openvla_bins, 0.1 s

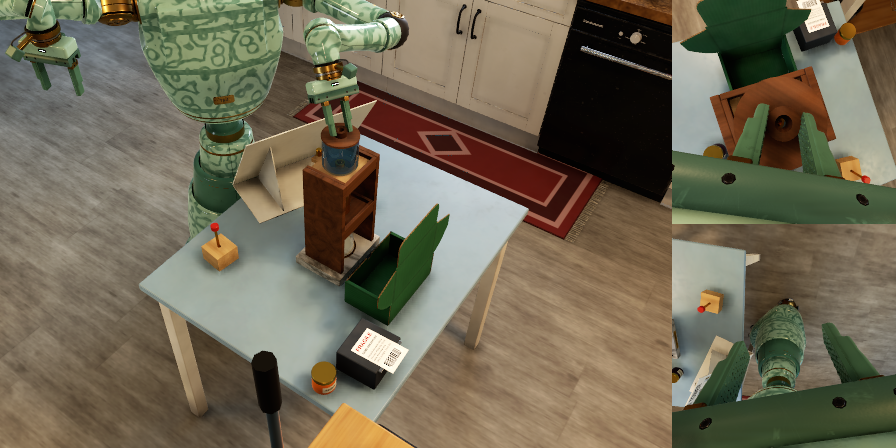R -617 -311 1495, -1 69 73, -97 -19 16, 72. L 11 -223 1561, 20 93 30, -91 29 -29, 30. Base. Camera 1402, 1 -70 -72

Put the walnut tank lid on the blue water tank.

128 128 128 128 128 128 168 128 128 129 128 128 128 105 128 128 128
